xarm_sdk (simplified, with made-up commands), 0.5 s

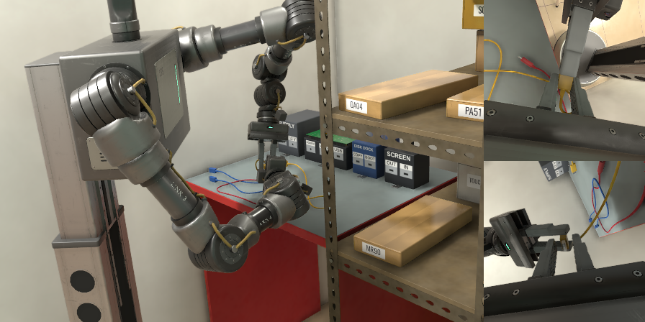R 324 250 134, -23 97 -9, -18 -13 -98, 26. L 318 276 134, -9 -45 -89, -96 -21 20, 20. Base. Camera 449 -1301 698, -12 94 -32, 99 10 -9
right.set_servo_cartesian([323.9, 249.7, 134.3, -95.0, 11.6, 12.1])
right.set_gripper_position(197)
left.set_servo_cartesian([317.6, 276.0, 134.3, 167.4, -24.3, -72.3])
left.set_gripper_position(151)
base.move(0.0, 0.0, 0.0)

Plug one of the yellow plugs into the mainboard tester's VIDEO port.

right.set_servo_cartesian([330.1, 222.2, 136.9, -96.6, 9.9, 11.2])
left.set_servo_cartesian([324.8, 290.2, 131.0, 167.8, -23.7, -67.0])
left.set_gripper_position(0)
